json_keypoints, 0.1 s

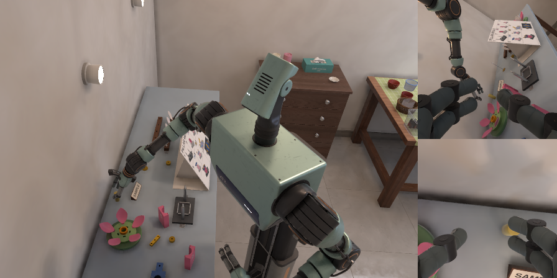R 349 -602 927, 40 -29 -87, -43 -90 10, 43, tips 0 -31 146, 12 30 147, -12 30 147. L 139 13 1097, -15 -99 -8, -45 14 -88, 20, tips 0 19 145, 12 -18 147, -12 -18 146. Base. Camera 600 551 2192, -42 -64 -64, -86 51 5
{"right": {"points": [301.2, -567.6, 1031.6, 362.9, -573.7, 924.1, 335.9, -630.8, 930.6], "thumb": [0.0, -30.6, 145.6], "index": [11.5, 30.1, 146.7], "middle": [-11.5, 29.8, 146.5]}, "left": {"points": [156.7, 131.0, 1106.9, 129.9, 15.5, 1079.8, 148.0, 9.9, 1114.9], "thumb": [0.0, 18.8, 145.2], "index": [11.5, -18.5, 146.7], "middle": [-11.5, -18.1, 146.2]}, "base": [0.0, 0.0, 0.000]}

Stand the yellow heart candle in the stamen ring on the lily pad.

{"right": {"points": [287.8, -584.7, 1026.8, 353.7, -601.7, 923.0, 314.2, -651.4, 925.4], "thumb": [0.0, -30.0, 145.3], "index": [11.5, 30.1, 146.6], "middle": [-11.5, 29.4, 146.4]}, "left": {"points": [156.6, 130.9, 1107.0, 129.8, 15.5, 1079.8, 148.0, 9.9, 1115.0], "thumb": [0.0, 18.2, 145.1], "index": [11.5, -18.4, 146.7], "middle": [-11.5, -18.0, 146.3]}, "base": [-0.1, -0.2, 0.000]}
